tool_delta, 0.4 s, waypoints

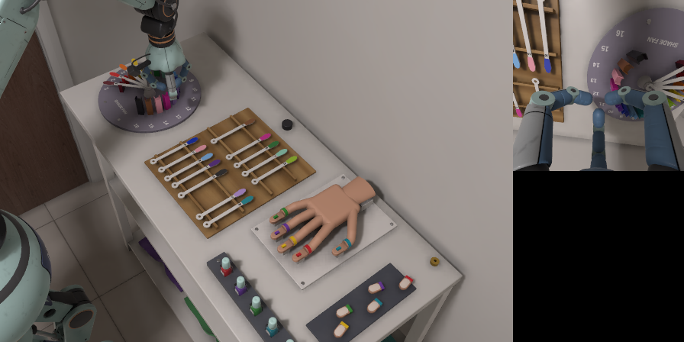R -205 938 1030, 1 100 -1, -28 1 96, 21, tips 0 -18 133, 16 9 133, -15 9 132. Base. Camera 1829, 0 77 64, 100 0 0

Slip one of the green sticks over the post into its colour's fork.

R442383510499500562501t500500500i500500500m501500500 B500500500
